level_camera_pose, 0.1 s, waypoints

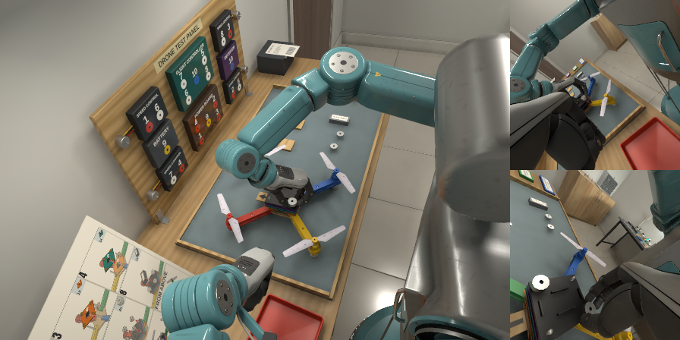R 12 677 487, 0 100 0, 98 0 17, 16, tips 15 32 124, 24 62 125, 7 64 125. L -56 595 238, 0 100 0, -40 0 -92, 0, tips 21 -44 80, 17 -47 124, 6 -43 74. Base. Camera 778, -8 75 66, 99 11 0
R503669372500600500598500517016t500500500i500500500m500500500 L486649310500600500460500408000t500500500i500500500m500500500 B500500500

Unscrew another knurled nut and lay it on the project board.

R503669372499600500587501451023t500496500i500504500m500504500 Lt501500499i499499501
